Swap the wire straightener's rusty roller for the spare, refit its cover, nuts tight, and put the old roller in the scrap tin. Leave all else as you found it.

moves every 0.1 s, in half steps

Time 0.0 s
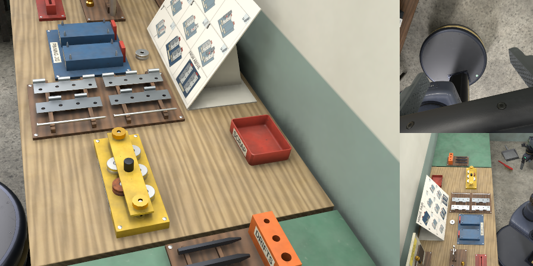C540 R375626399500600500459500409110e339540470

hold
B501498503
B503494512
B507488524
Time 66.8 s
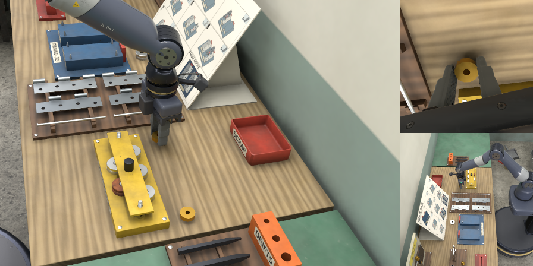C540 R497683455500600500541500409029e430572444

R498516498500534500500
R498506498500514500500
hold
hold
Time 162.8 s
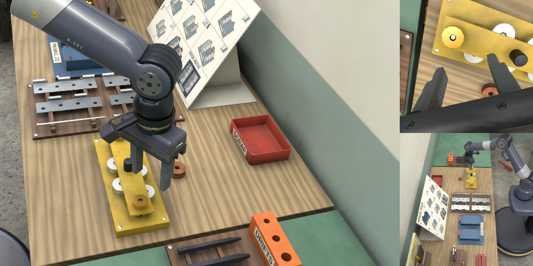C540 R497665407501600500414501551056e424565421

R524500557500396502500
R526500556500394500500
R526498554500396500500
R524498557500394500500
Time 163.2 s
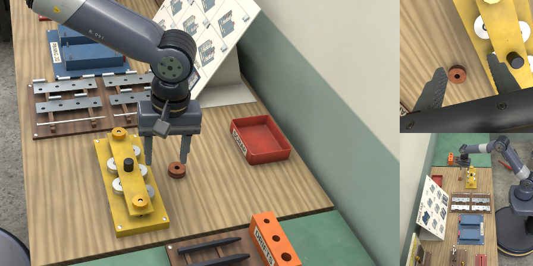C540 R502665420500600500404500473056e427568427

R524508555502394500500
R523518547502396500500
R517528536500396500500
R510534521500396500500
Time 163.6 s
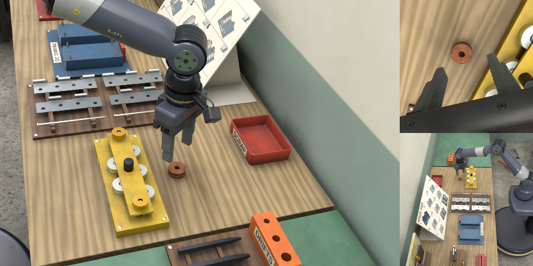C540 R507669430500600500453500412056e431573432

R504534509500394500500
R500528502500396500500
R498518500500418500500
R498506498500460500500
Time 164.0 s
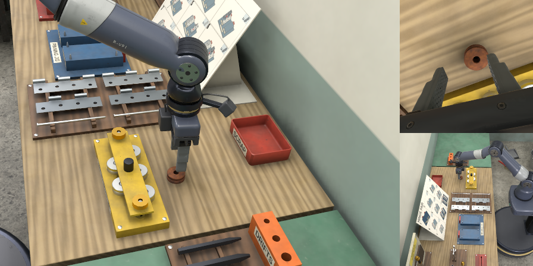C540 R508675432500600500525500403056e434576432

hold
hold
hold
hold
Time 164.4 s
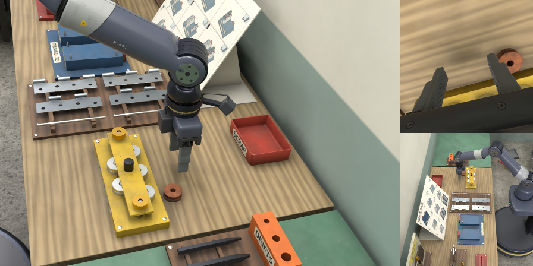C540 R508675432500600500529500404056e434576432

R495498485502492500500
R494498467502482500500
R493498448500478500500
R491498441500476498500
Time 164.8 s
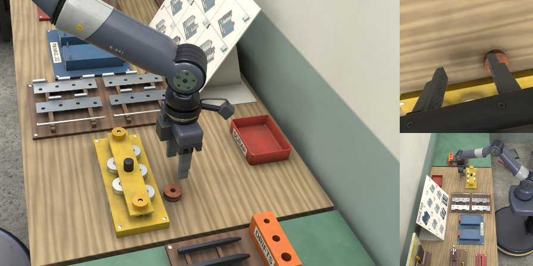C540 R507675425500600500539500408056e434576429

R491498447500478498500
R493498461500480500500
R496498478500488500500
R499498492500496500500
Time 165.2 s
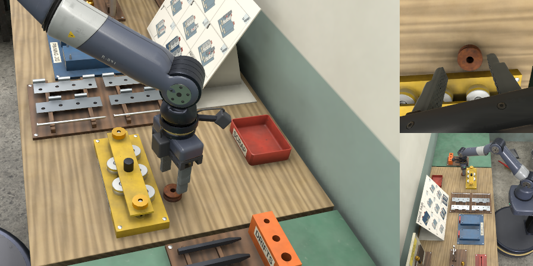C540 R506675416500600501552500415056e433575424

hold
hold
R500518498
R499536494498500500500
